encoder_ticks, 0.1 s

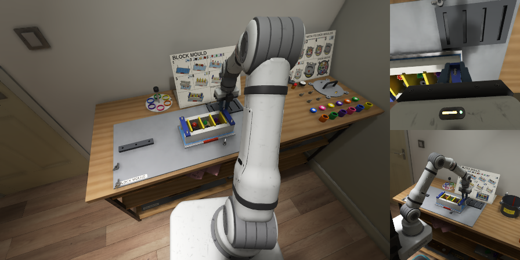R joints 8 32 99 0 49 -20, 602 -70 103, 0 1 -100, 21 -98 -1, 23. Torso joints 452. Base. Camera 0 142 678, 63 -6 -77, -10 -99 0
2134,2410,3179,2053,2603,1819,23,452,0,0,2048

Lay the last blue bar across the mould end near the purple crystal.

2133,2410,3179,2046,2603,1825,33,452,0,0,2048
